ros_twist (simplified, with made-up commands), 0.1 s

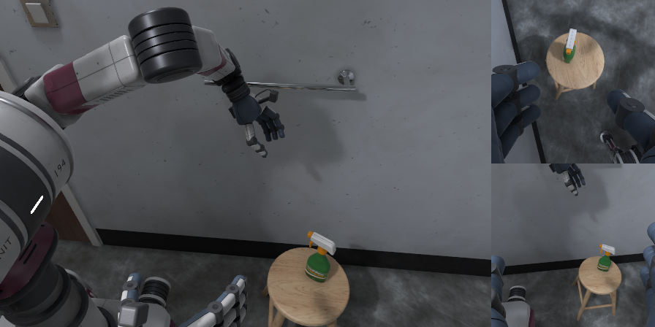R 442 -112 1177, 13 93 -34, 99 -11 9, 126, tips 0 -75 145, 23 74 147, 0 74 147, -23 74 147. L 533 407 1000, 52 -22 -83, -33 -94 4, 62, tips 0 41 145, 23 -39 147, 0 -39 147, -23 -39 147. Camera 547 -311 1613, -8 72 -69, 100 10 -1

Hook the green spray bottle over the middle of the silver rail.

right_twist: {linear: {x: 0.000, y: 0.000, z: 0.000}, angular: {x: 0.00, y: 0.00, z: 0.00}}
right_gripper: {position: 0.126}
right_thumb: {thumb_x: 0.000, thumb_y: 0.000, thumb_z: 0.000}
right_index: {index_x: 0.000, index_y: 0.000, index_z: 0.000}
right_middle: {middle_x: 0.000, middle_y: 0.000, middle_z: 0.000}
right_ring: {ring_x: 0.000, ring_y: 0.000, ring_z: 0.000}
left_twist: {linear: {x: 0.184, y: -0.056, z: -0.138}, angular: {x: 0.21, y: 0.28, z: -0.13}}
left_gripper: {position: 0.062}
left_thumb: {thumb_x: 0.000, thumb_y: 0.000, thumb_z: 0.000}
left_index: {index_x: 0.000, index_y: 0.000, index_z: 0.000}
left_middle: {middle_x: 0.000, middle_y: 0.000, middle_z: 0.000}
left_ring: {ring_x: 0.000, ring_y: 0.000, ring_z: 0.000}
